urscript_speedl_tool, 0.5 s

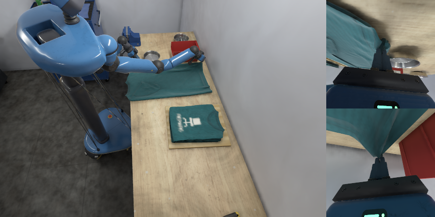R 367 1035 1268, 48 75 45, -68 0 73, 2. L -177 1052 1260, 55 84 -6, 7 2 100, 4. Base. Camera 1991, 2 81 58, 100 -3 0

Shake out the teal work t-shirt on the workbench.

speedl(in_tool([-0.004, -0.021, -0.022, 0.08, 0.04, 0.10]), a=5) # right
rq_move(247) # right
speedl(in_tool([-0.055, -0.089, -0.062, 0.05, -0.22, -0.26]), a=5) # left
rq_move(241) # left
set_base([0.000, 0.000, 0.000])
